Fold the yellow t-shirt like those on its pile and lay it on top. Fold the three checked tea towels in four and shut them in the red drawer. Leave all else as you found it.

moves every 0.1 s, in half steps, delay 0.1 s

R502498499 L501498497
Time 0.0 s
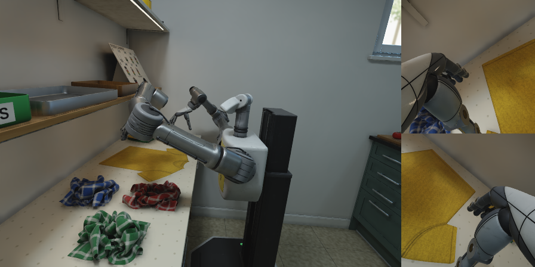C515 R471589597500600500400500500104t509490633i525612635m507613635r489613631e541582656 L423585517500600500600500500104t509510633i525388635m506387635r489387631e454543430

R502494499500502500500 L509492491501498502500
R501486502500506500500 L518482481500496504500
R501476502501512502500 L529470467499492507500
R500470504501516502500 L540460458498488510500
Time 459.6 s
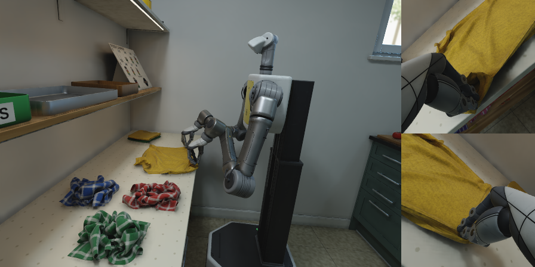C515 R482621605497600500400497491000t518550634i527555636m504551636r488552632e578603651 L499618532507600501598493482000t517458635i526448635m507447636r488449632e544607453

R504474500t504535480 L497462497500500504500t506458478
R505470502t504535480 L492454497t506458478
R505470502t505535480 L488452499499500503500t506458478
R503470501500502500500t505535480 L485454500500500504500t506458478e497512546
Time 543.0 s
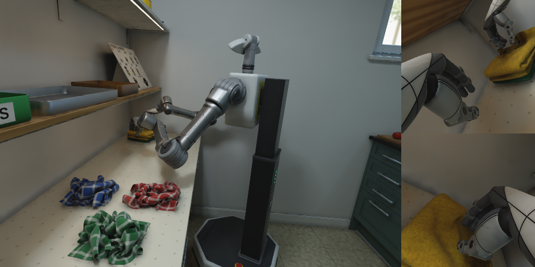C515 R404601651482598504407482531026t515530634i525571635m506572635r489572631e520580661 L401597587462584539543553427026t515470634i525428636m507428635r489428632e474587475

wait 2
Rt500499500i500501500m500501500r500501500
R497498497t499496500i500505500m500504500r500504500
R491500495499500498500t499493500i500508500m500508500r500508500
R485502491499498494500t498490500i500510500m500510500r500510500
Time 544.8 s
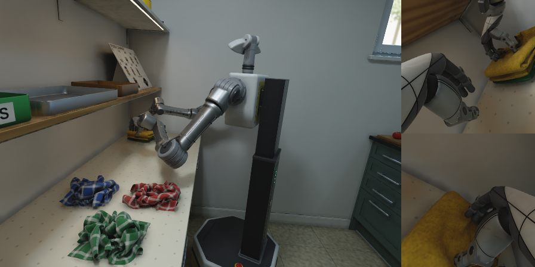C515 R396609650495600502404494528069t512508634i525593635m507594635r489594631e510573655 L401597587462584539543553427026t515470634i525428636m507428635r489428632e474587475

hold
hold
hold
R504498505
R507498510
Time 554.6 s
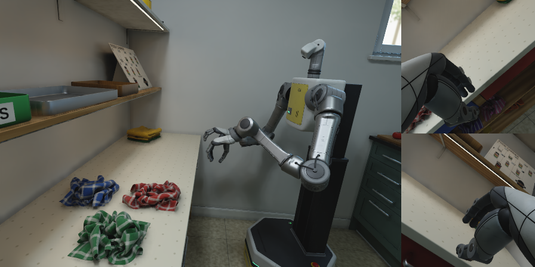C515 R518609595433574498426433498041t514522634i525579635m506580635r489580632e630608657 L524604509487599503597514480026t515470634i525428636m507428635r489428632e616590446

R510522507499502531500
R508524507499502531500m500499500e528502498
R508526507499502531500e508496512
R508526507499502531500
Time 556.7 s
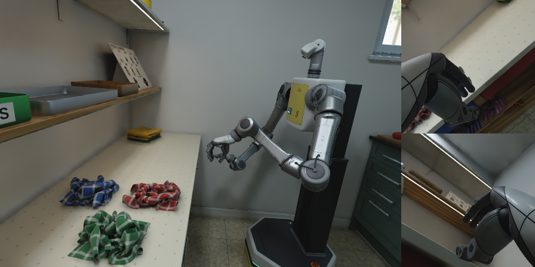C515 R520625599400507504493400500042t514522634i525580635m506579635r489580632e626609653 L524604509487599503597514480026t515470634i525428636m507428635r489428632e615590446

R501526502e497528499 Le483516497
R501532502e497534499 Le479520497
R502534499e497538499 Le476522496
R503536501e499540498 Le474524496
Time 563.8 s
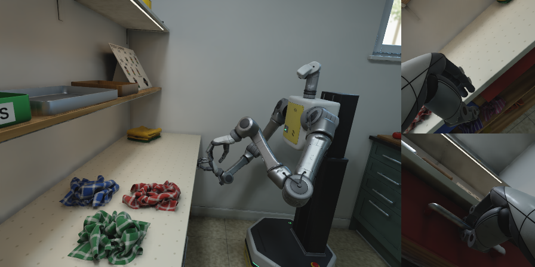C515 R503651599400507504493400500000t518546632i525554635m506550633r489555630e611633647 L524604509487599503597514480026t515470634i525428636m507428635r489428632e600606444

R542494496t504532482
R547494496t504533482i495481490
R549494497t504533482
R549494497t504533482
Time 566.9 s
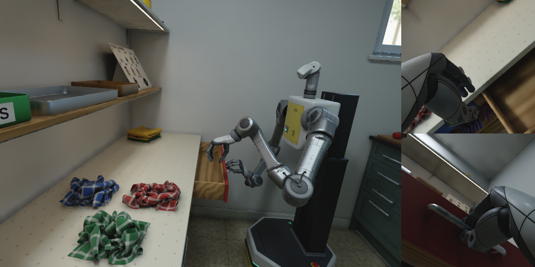C515 R553650597400505504495400501000t518545633i526553635m507549632r488553630e648636660 L524604509487599503597514480026t515470634i525428636m507428635r489428632e600606444

R514494498t504535481i494481490
R516494497t504535481
R516496497t504535481
R515496500t504535481
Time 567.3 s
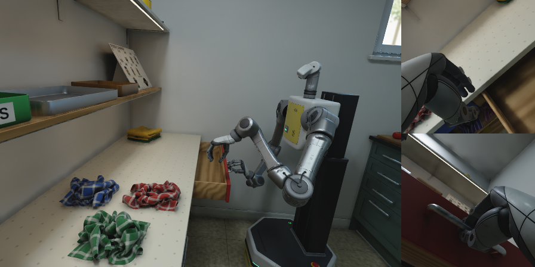C515 R556651597400505504495400501000t518545633i525553635m507549632r489552630e649636660 L524604509487599503597514480026t515470634i525428636m507428635r489428632e600606444

R515494500t504535482
R516494497t504535482
R516494497t504535481
R515494500t504535481
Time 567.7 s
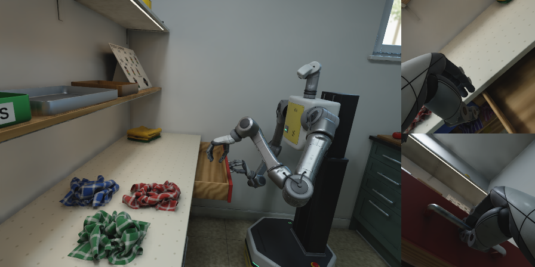C515 R558651597400505504495400501000t518545633i525553635m507549633r489552630e651636661 L524604509487599503597514480026t515470634i525428636m507428635r489428632e600606444

R514496498t504535481
R514496498t504535481
R517496499t504535481i495480490
R517496499t504535481
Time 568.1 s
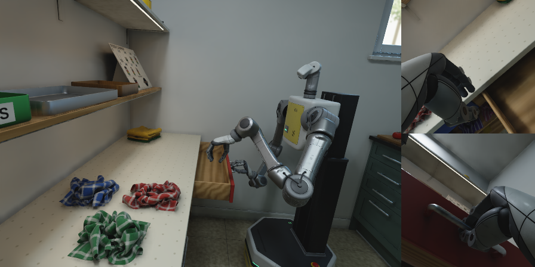C515 R560651596400505504495400501000t518545633i525553635m507549633r489552630e652636661 L524604509487599503597514480026t515470634i525428636m507428635r489428632e600606444

R517496499t504535481
R514496498t504535481
R514496498t504535481
R514496498t504535481m498493497
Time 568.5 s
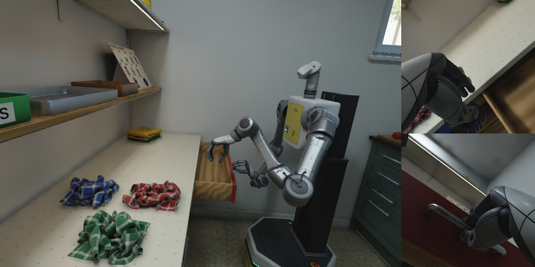C515 R563651596400505504495400501000t518545633i525554635m507549633r489552630e654635661 L524604509487599503597514480026t515470634i525428636m507428635r489428632e600606444

R515496500t504535481
R515496500t504535481
R517496499t504535481
R517496499t504535481r500498499
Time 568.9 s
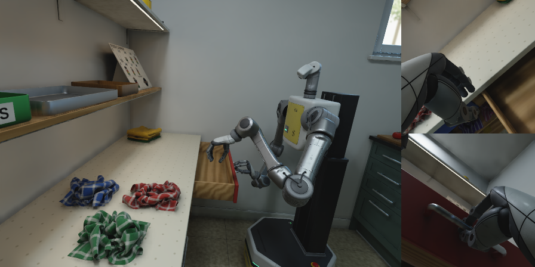C515 R566651596400505504495400501000t518545633i525554635m504547632r489551630e656635662 L524604509487599503597514480026t515470634i525428636m507428635r489428632e600606444

R515496500t504534481
R514496498t504534481
R514496498t504534481r500498499
R517496499t504534481
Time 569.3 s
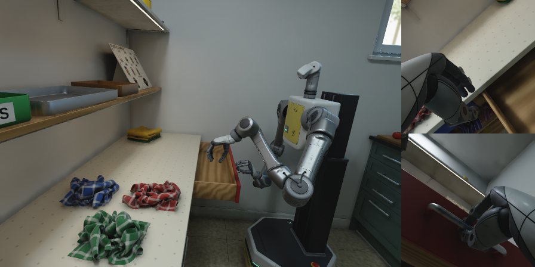C515 R568651596400505504495400501000t518546633i525554635m504546632r489551630e657635662 L524604509487599503597514480026t515470634i525428636m507428635r489428632e600606444

R517496499t504534481
R515496500t504534481
R515496500t504534482
R515496500t504534482
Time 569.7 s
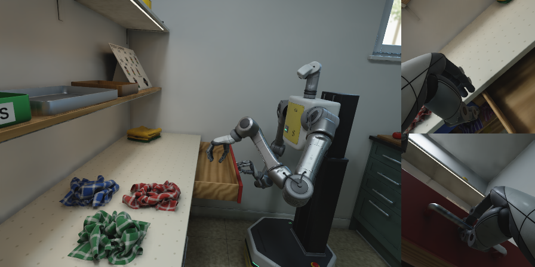C515 R571651596400505504495400501000t518546633i525554635m504546632r488551630e659635662 L524604509487599503597514480026t515470634i525428636m507428635r489428632e600606444

R515496500t504534482
R515496500t504534481
R517496499t504534481
R517496499t504534481
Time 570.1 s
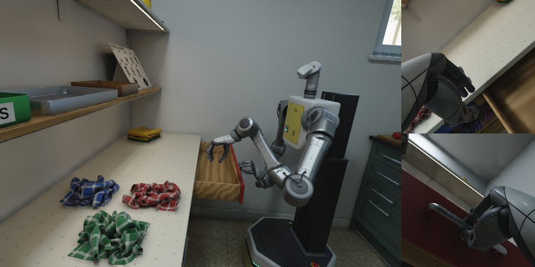C515 R573651596400505504495400501000t518546633i525554635m504546632r488551630e660634662 L524604509487599503597514480026t515470634i525428636m507428635r489428632e600606444

R515496500t504534481
R514496498t504534482
R514496498t504534482
R515496500t504534481
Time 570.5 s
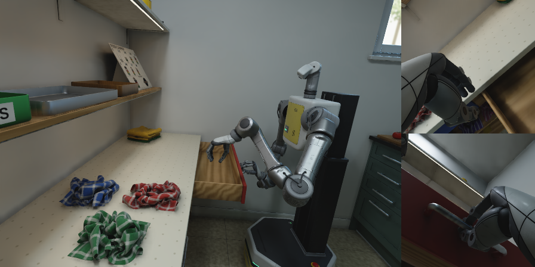C515 R576651596400505504495400501000t518546633i525554635m504546632r488551630e662634662 L524604509487599503597514480026t515470634i525428636m507428635r489428632e600606444

R515496500t504534481
R517496499t504534481
R517496499t504534482
R515496500t504534482
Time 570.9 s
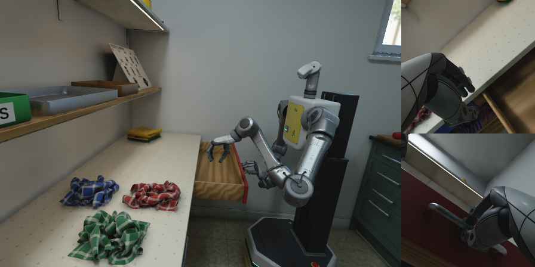C515 R578651596400505504495400501000t518546633i525554635m504546632r488551630e663634663 L524604509487599503597514480026t515470634i525428636m507428635r489428632e600606444

R515496500t504534481
R515496500t504534481
R515496500t504534481
R515496500t504534481
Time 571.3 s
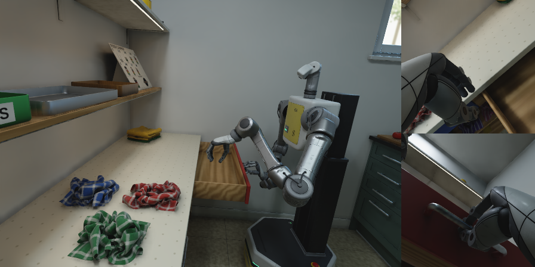C515 R581651596400505504495400501000t518546633i525554635m504546632r488551630e665633663 L524604509487599503597514480026t515470634i525428636m507428635r489428632e600606444

R515496500t504534481
R517496499t504534481
R517496499t504534481
R515496500t504534481
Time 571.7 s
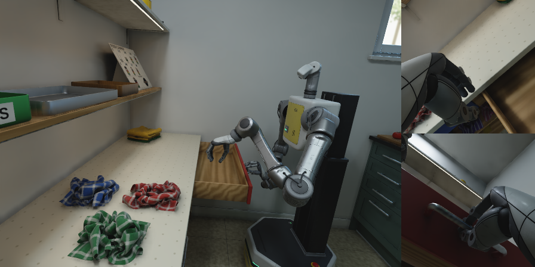C515 R583651596400505504495400501000t518546633i525554635m504546632r488551630e666633663 L524604509487599503597514480026t515470634i525428636m507428635r489428632e600606444

R515496500t504534481
R515496500t504534481
R515496500t504534481
R515496500t504534481
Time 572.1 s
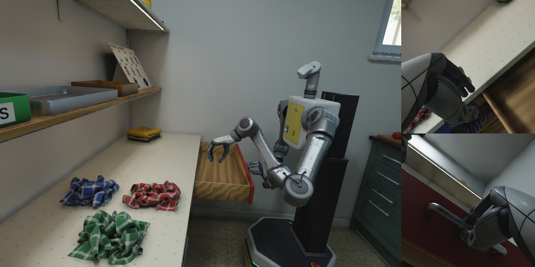C515 R586651595400505504495400501000t518546633i525554635m504546632r488551630e668633663 L524604509487599503597514480026t515470634i525428636m507428635r489428632e600606444

R515496500t504534481
R515496500t504534481
R517496499t504534482
R517496499t504534482
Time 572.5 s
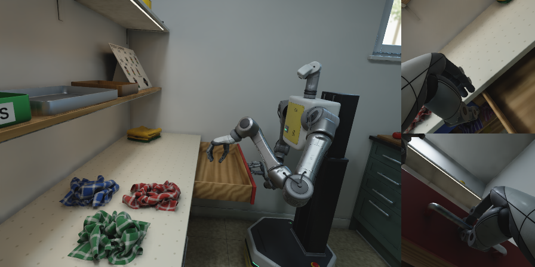C515 R588651595400505504495400501000t518546633i525554635m504546632r488551630e669632663 L524604509487599503597514480026t515470634i525428636m507428635r489428632e600606444

R519496498t504534481
R503498501t504534481
Rt504534481
R504498500t504533481
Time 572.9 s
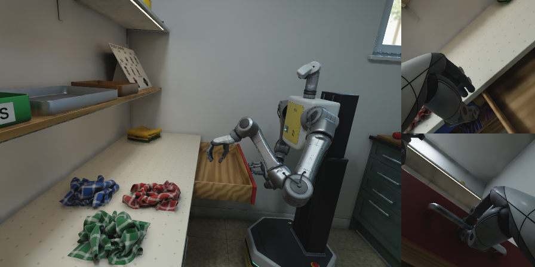C515 R588651595400505504495400501000t518547633i525554635m504546632r488551630e669632663 L524604509487599503597513480026t515470634i525428636m507428635r489428632e600606444

Rt504533482
Rt504533482
R503498501t504533482
Rt504533482
Rt504532482
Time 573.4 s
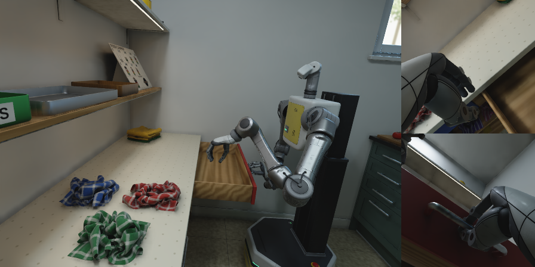C515 R588651595400505504495400501000t518547632i525555635m504545632r489550630e669632663 L524604509487599503597514480026t515470634i525428636m507428635r489428632e600606444

Rt504532482
R503498501t504532482
Rt504532482m501497498
Rt504532482
Rt507531482i495480489
Rt506527484i495482491
Rt502512494i499493497m501499499r500499500
R503498501t500497500i502502501m500501500r501500500
Rt499496500i501503501r500501500
Ri500503501m499501500
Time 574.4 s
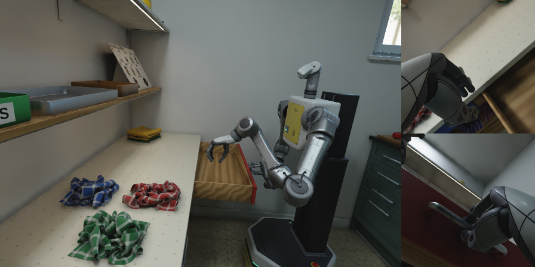C515 R588651596400505504495400501000t518546632i527557636m505546631r489550630e669632663 L524604509487599503597514480026t515470634i525428636m507428635r489428632e600606444

Rt499497499i500502500m499502500r500502500
Rt499495500i500503500m499504501r500503500
Rt498491501i500506500m499509502r500506500
Rt498487502i499509500m499514503r500511501
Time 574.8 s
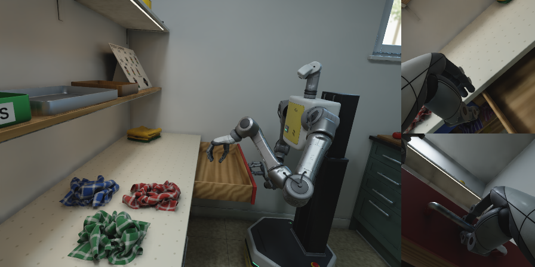C515 R588651596400505504495400501000t518543631i526560636m504548631r489553629e669632663 L524604509487599503597514480026t515470634i525428636m507428635r489428632e600606444

Rt498486502i499510499m500518503r500514502
Rt498487501i499511499m500517502r500515501
Rt498488501i500511500m502515502r500509500
Rt499491501i500509500m501511501r500511500
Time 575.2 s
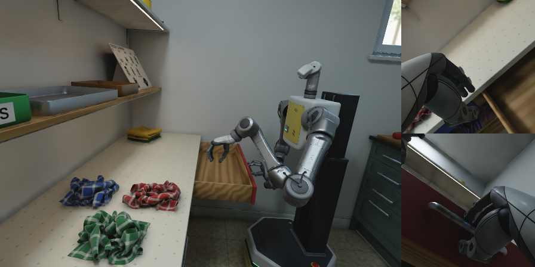C515 R588651596400505504495400501027t515527633i525572635m504568635r488570631e669632663 L524604509487599503597514480026t515470634i525428636m507428635r489428632e600606444

Rt499496501m502508501
Rt500500501
Rm501502500
Rt500502500i499499500
hold
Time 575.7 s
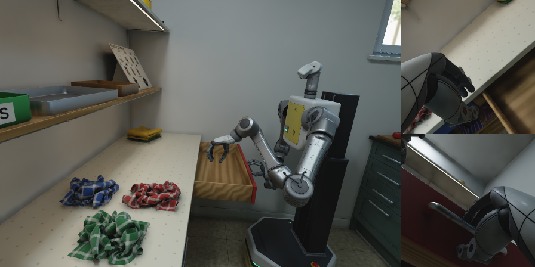C515 R588651596400505504495400501040t514522634i525579635m506578636r488579631e669632663 L524604509487599503597514480026t515470634i525428636m507428635r489428632e600606444

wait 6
R500500500
hold
hold
R508498499
R516498497
R522498499
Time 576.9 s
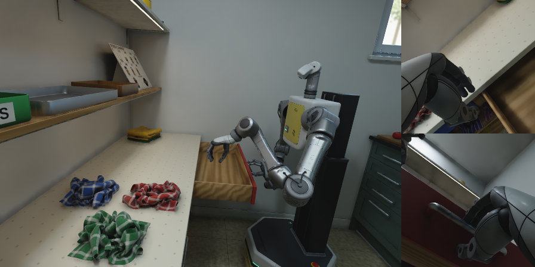C515 R589651595400505504495400501039t514523634i524578635m506578636r488579631e669632663 L524604509487599503597514480026t515470634i525428636m507428635r489428632e600606444

R524498500
R524498500
R524498500501500502500
R524498500
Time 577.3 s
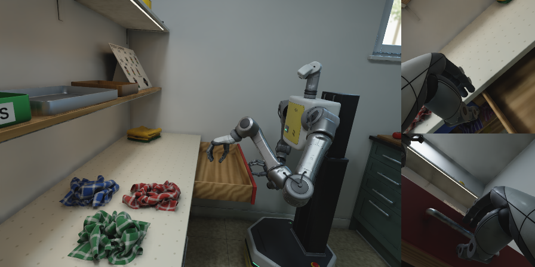C515 R594651595400505504495400501039t514523634i524578635m506578636r488579631e672632663 L524604509487599503597514480026t515470634i525428636m507428635r489428632e600606444

R522498499
R517498499
R513498500
hold
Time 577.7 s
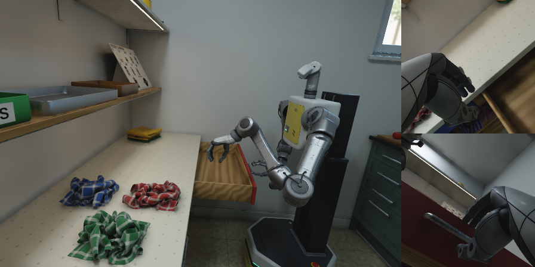C515 R598651595400505504495400500039t514523634i524578635m506578636r488579631e674631664 L524604509487599503597514480026t515470634i525428636m507428635r489428632e600606444

hold
R500500500
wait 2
R501490502e503492497 L503490501e500492500
R501476502e504478498 L503476501e500478500
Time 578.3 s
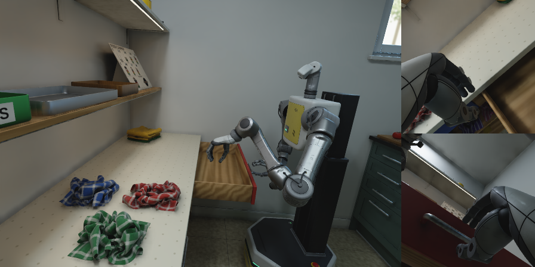C515 R598651595400505504495400500039t514523634i524578635m506578636r488579631e674631664 L524604509487599503597514480026t515470634i525428636m507428635r489428632e600606444

R502464499e499466498 L503462501e498464501
R502454499e499458503 L503450501e496456500
R503446501e500456504 L500444500e494452501
R503452501e501456502 L500452500e496456500
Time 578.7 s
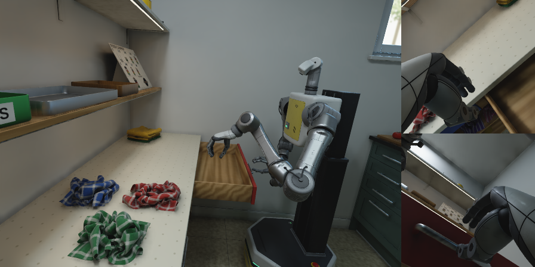C515 R598643595400505504495400500039t514523634i524578635m506578636r488579631e675624664 L524596509487599503597514480026t515470634i525428636m507428635r489428632e600599444

R503458501e499460498 L503460501e500460500
R503458501e499460498 L503458501e500460500
R501458502e499460498 L503456501e500458500
R500460500e499460498 L503458501e500458500
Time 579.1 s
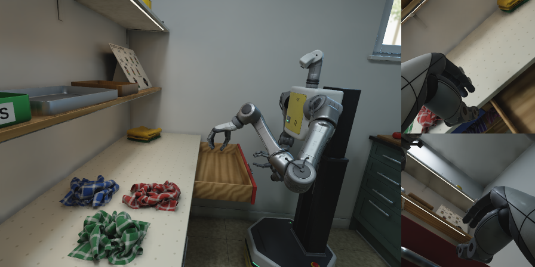C515 R598633595400505504495400500039t514523634i524578635m506578636r488579631e675615664 L524586509487599503597514480026t515470634i525428636m507428635r489428632e599590444

R502460499e499460498 L503460501e500460500
R503462501e499460498 L502462499e503462501
R503472501e498464495 L502470499e507466501
R502486499e498480495 Le505482502
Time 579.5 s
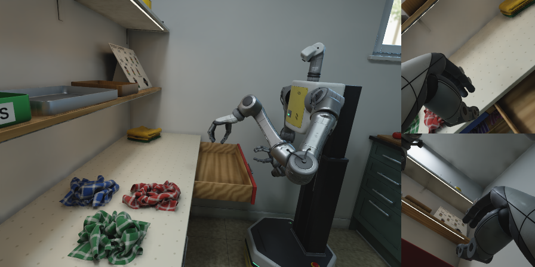C515 R598625595400505504495400500039t514523634i524578635m506578636r488579631e675606664 L524578509487599503597514480026t515470634i525428636m507428635r489428632e599581444

hold
L501498502
R501498502
hold
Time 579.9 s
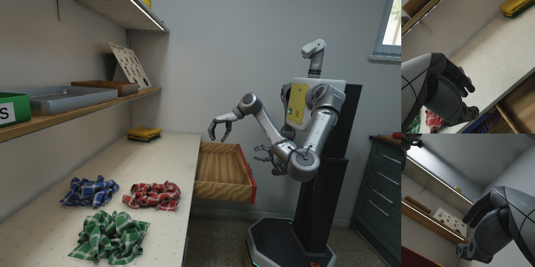C515 R598623595400505504495400500039t514523634i524578635m506578636r488579631e675603663 L524576509487599503597514480026t515470634i525428636m507428635r489428632e600579444

R501496502
R487490500500500496500
R467484500500498491500
R447476500499498487500
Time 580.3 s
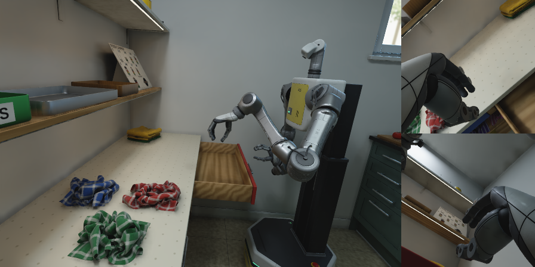C515 R597622595400506504494400500039t514523634i524578635m506578636r488579631e674603664 L524576509487599503597514480026t515470634i525428636m507428635r489428632e600579444

R431468498499496483500
R422462498500496480500
R419460500501496478500
R419460500501496478500
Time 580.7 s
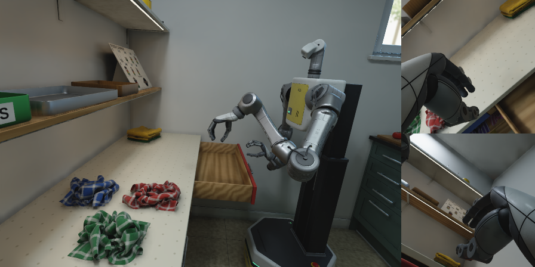C515 R582617594402518502482402500039t514523634i524578635m506578636r488579631e669603668 L524576509487599503597514480026t515470634i525428636m507428635r489428632e600579444

R423462500499494478500
R432464500499494478500
R437466502500496476500
R441468501501496473500
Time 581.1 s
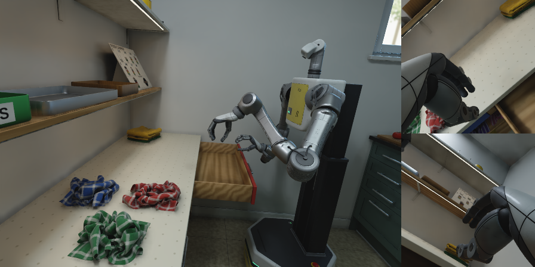C515 R565610594406535498465406499039t514523634i524578635m506578636r488579631e664602670 L524576509487599503597514480026t515470634i525428636m507428635r489428632e600579444

R445470501501496473500
R446470503503498472500
R446470503502498471500
R448470502502498471500
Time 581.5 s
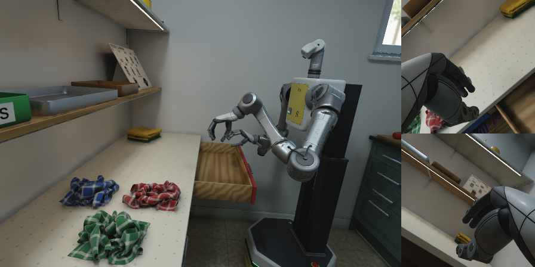C515 R553605594416554497446416497039t514523634i524578635m506579636r488579631e661605666 L524576509487599503597514480026t515470634i525428636m507428635r489428632e600579444

R450470501502498471500
R450472501502498471500
R452474500502498471500
R454476501504498470500
